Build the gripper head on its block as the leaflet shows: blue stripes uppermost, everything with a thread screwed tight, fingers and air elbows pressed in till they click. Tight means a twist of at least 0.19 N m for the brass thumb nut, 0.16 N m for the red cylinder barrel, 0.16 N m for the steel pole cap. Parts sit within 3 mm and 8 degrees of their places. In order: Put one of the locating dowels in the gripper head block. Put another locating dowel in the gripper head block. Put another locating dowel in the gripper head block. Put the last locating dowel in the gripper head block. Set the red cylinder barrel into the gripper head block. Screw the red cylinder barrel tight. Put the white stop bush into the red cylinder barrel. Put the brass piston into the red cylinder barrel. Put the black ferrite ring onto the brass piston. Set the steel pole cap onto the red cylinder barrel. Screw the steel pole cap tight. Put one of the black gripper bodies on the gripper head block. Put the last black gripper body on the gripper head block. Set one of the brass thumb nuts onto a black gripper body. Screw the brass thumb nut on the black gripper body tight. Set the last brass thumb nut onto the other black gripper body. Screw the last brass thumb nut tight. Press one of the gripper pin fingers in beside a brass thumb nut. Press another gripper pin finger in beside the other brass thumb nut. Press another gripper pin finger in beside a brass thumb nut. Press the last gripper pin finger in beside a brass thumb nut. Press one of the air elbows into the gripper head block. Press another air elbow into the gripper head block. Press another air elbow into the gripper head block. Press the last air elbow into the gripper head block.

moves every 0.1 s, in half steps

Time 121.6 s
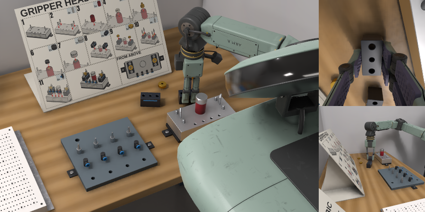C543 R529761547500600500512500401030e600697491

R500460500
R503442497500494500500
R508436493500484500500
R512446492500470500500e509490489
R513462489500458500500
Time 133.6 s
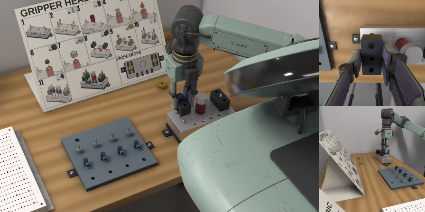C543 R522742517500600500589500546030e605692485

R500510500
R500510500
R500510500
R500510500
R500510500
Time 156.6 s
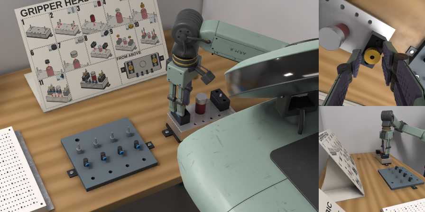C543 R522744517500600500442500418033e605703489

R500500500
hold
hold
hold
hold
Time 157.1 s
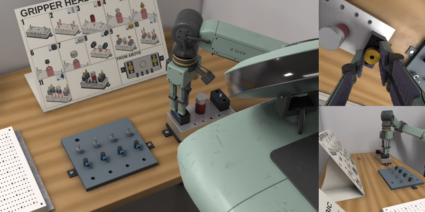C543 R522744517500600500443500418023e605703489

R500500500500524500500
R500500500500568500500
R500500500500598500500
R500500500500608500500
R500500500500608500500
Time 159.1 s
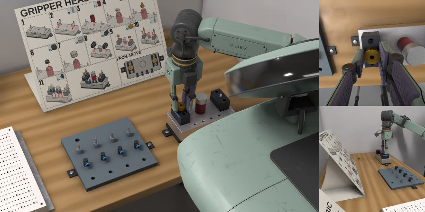C543 R522744517500600500595500530023e605690484

R500500500500608500500e500500500
R500500500500608500500e500502500
R500500500500606500500e502500499
R500500500500608500500e500500500
R500500500500610500500e500500500
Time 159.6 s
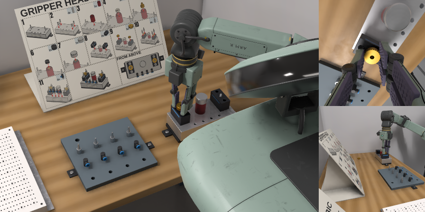C543 R522744517500600500576500435023e605690484

R500500500500610500500e500502500
R500500500500610500500
R500500500500608500500
R500500500500586500500e497468484
R500500500500542500500
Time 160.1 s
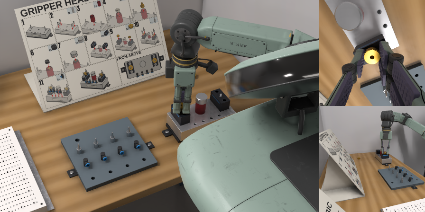C543 R522744517500600500498500400023e605685481

hold
hold
R500500500500498500510
hold
hold
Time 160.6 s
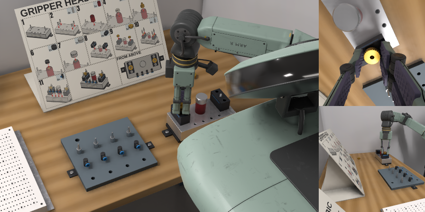C543 R522744517500600500497500400031e605685481

hold
R500500500500494500500
R500500500500456500500
R498500501500414500500
R498502501500394500500
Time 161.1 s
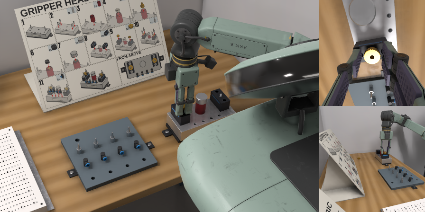C543 R522744517500600500538500408033e605688483

R500502500500392500500
R500500500500390500500e502546520
R499500498500392500500
R499502498500392500500
R500500500500390500500e499510504
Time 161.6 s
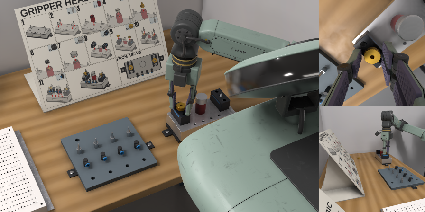C543 R522744517500600500599500485033e605700488

R500500500500390500500
R502500499502394499500e501496497
R500500500500392500500e503496497
R500500500500392500500e501496497
R499500498500392500500e502500499
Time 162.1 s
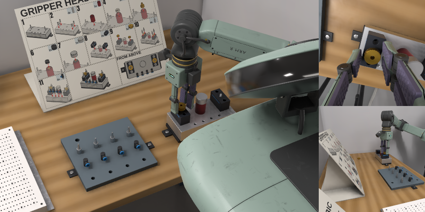C543 R522744517500600500565500576033e605700488

R502500499500390500500e501506502
R502500499500392500500e501498497
R500500500500392500500e501496497
R500500500500390500500e501494497
R500500500500390500500
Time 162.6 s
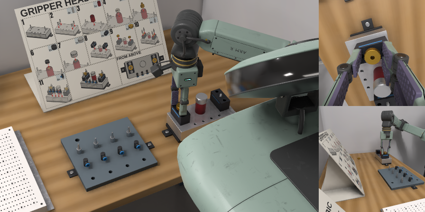C543 R522744517500600500470500595033e606699487

R503500501500390500500e501498497
R501500502500390500500e500500500
R500500500500392500500e500498500
R500500500500392500500e500498500
R500500500500390500500e502502499
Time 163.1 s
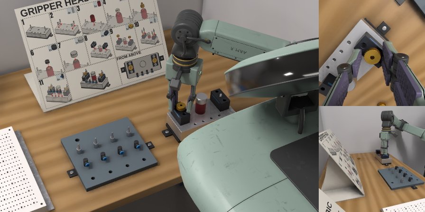C543 R522744517500600500403500523033e606700487

R500500500500390500500e501496497
R500500500500392500500e500500500
R501500502500392500500e499494498
R499500503500390500500
R500500500500398500500
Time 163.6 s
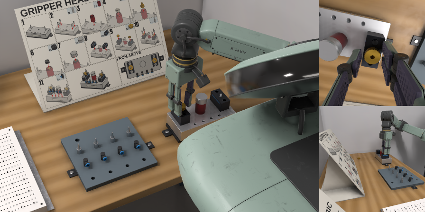C543 R522744517500600500428500430033e605700488

R500500500500438500500
R500500500502476499500
hold
R500500500500500500467
hold
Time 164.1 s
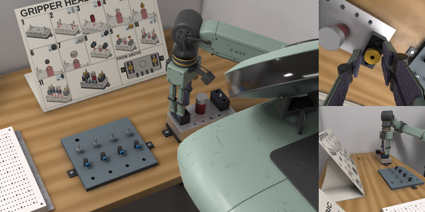C543 R522744517500600500443500418030e605703489

hold
hold
hold
hold
R500500500500508500500e499492498
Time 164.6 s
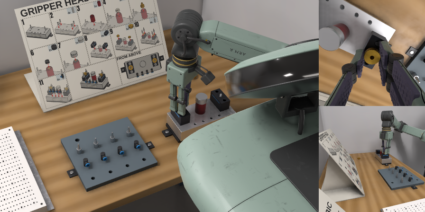C543 R522744517500600500442500418023e605704489

R500500500500546500500e503476491
R500500500500586500500
R500500500500604500500
R500500500500608500500
R500500500500608500500
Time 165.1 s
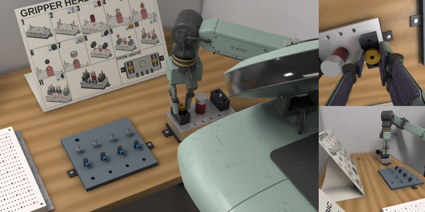C543 R522744517500600500401500487023e606695486

R500500500500608500500
R500500500500610500500e500482492
R500500500500608500500e501496497
R500500500500608500500e501504502
R500500500500608500500e500500500
